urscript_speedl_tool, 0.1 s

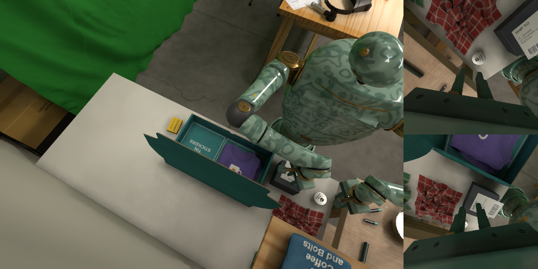R 376 899 197, 1 100 3, -15 -3 99, 24. L 554 904 113, 7 100 -3, -9 3 100, 25. Base. Camera 1864, 2 92 39, 100 -2 0

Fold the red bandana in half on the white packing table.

speedl(in_tool([0.000, -0.043, 0.037, -0.01, -0.05, -0.71]), a=5) # right
rq_move(199) # right
speedl(in_tool([0.001, -0.034, 0.045, 0.05, -0.08, 0.43]), a=5) # left
rq_move(196) # left
set_base([0.000, 0.000, 0.00])
